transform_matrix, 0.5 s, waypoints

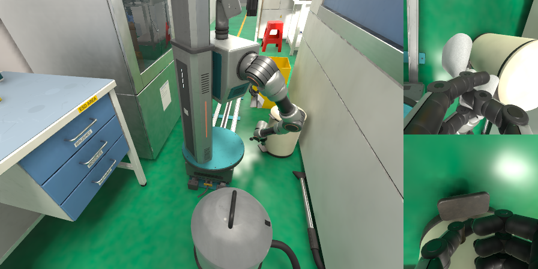R 432 -72 106, 35 13 -93, 26 94 23, 0, tips 0 0 145, 23 11 108, 0 11 108, -23 11 108. L 445 85 471, 21 -19 -96, 74 -61 28, 0, tips 0 -2 139, 23 13 140, 0 -13 151, -23 11 140. Base. Camera -556 -813 1165, 39 67 -64, 85 -53 -4
right matrix: -0.899 0.256 0.354 0.432 0.317 0.940 0.126 -0.072 -0.301 0.226 -0.927 0.106; gripper: 0.000; thumb: 0.000 0.000 0.145; index: 0.023 0.011 0.108; middle: 0.000 0.011 0.108; ring: -0.023 0.011 0.108
left matrix: 0.640 0.741 0.205 0.445 0.769 -0.611 -0.188 0.085 -0.014 0.278 -0.960 0.471; gripper: 0.000; thumb: 0.000 -0.002 0.139; index: 0.023 0.013 0.140; middle: 0.000 -0.013 0.151; ring: -0.023 0.011 0.140
base: 0.000 0.000 0.000

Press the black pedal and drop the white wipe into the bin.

right matrix: -0.904 0.244 0.350 0.449 0.307 0.942 0.138 -0.073 -0.296 0.232 -0.926 0.062; middle: 0.000 0.012 0.109; ring: -0.023 0.011 0.109
left matrix: 0.637 0.743 0.206 0.445 0.771 -0.611 -0.181 0.085 -0.009 0.275 -0.962 0.471; thumb: 0.000 -0.014 0.131; index: 0.023 0.012 0.140; middle: 0.000 0.014 0.138
